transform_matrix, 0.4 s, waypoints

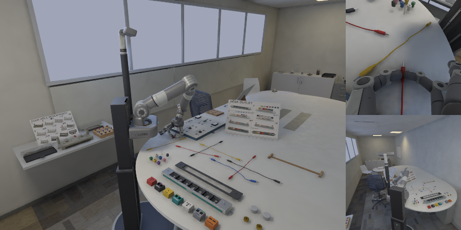R 288 131 13, -34 -62 -70, -92 37 12, 4, tips 0 -15 159, 30 114 165, 0 12 160, -30 118 162. Base. Camera 197 -1453 798, 5 94 -35, 100 -7 -2
matrix: -0.190 -0.920 -0.343 0.288 -0.689 0.374 -0.621 0.131 0.700 0.118 -0.705 0.013; gripper: 0.004; thumb: 0.000 -0.015 0.159; index: 0.030 0.114 0.165; middle: 0.000 0.012 0.160; ring: -0.030 0.118 0.162
base: 0.000 0.000 0.000

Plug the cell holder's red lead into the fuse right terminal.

matrix: -0.193 -0.920 -0.340 0.288 -0.686 0.374 -0.624 0.131 0.701 0.113 -0.704 0.024; gripper: 0.000; thumb: 0.000 0.001 0.148; index: 0.030 0.101 0.174; middle: 0.000 -0.012 0.144; ring: -0.030 0.105 0.170
